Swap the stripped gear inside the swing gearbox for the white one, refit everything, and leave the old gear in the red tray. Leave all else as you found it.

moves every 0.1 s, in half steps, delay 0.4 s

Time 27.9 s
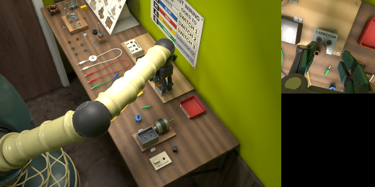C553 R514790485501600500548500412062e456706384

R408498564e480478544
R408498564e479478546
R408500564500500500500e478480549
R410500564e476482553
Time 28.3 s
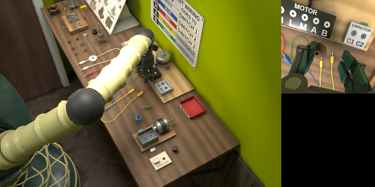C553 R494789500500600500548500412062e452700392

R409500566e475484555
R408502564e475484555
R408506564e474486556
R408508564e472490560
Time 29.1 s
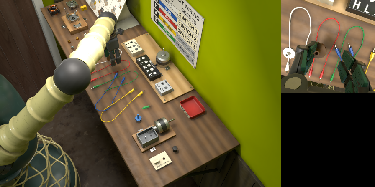C553 R453790528501600500547499412062e440692416

R437530545e479506552
R459532529e490508538
R481520511
R495508502
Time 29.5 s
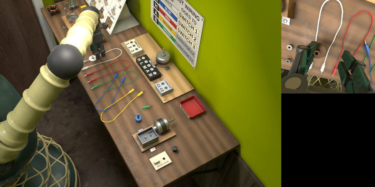C553 R434793542501600499548499412062e433691431

R500500500
hold
hold
R502516496500500500462
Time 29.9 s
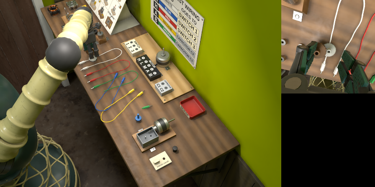C553 R428798546500600500548500412062e431692436

R504532496
R504534497
R501528498
R500516500
hold
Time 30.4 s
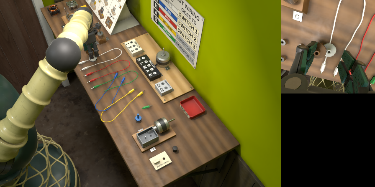C553 R429800546500600500548500412055e432693437

hold
R498500499500500500476
hold
R500500500
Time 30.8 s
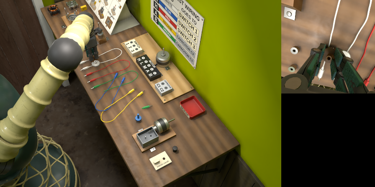C553 R429805545500600500548500412024e432694438

hold
hold
hold
R500492500
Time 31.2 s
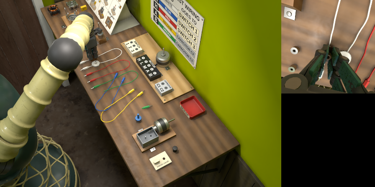C553 R429805545500600500548500412008e432694438

R502482496e504498488
R512468477e508490466
R526460453e511480443
R539460430e516478423
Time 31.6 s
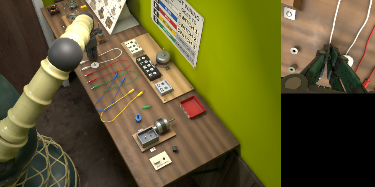C553 R429805545500600500548500412007e432693438

R547468414e518480411
R551476407e518484406
R552478405e518488406
R552480405e516490405
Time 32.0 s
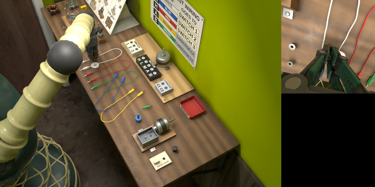C553 R433798538500600500548500412007e434690426

R551484407e512494408
R552486405e511498407
R552486405e507502405
R552486405e504504406
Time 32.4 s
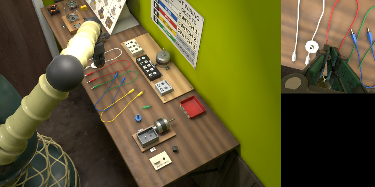C553 R444792518500600501548501412007e438687405

R552488405e503506410
R552490405e502510411
R554490406e499514412
R554490406e495516411
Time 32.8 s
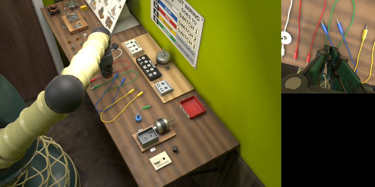C553 R456789497500600501548501412007e440687383

R552490405e494518414
R552492405e493520416
R554494404e492522418
R554494404e490524421
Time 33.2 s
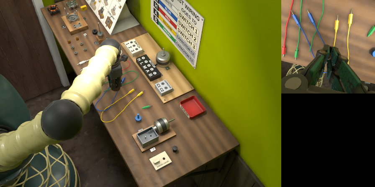C553 R467787476500600501548501412007e440690363

R554496406e487526424
R554498406e487528428
R554500406e487530431
R552502405e487532433
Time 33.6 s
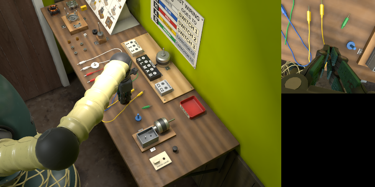C553 R479786454500600501548501412007e438696343

R550506409e486532439
R543512423e490528453
R532518445e496524467
R519520471
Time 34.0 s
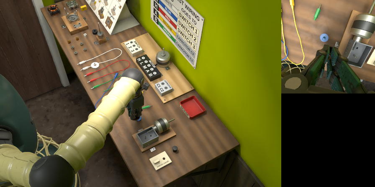C553 R490786433500600501548501412007e435703327

R506518492
R499510502
R498502504500500500500
hold
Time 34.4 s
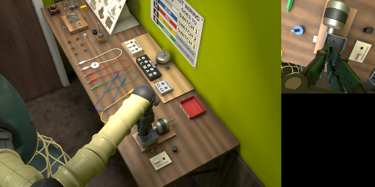C553 R499789418500600500548500412007e434709319

hold
hold
R500504500
R500508500
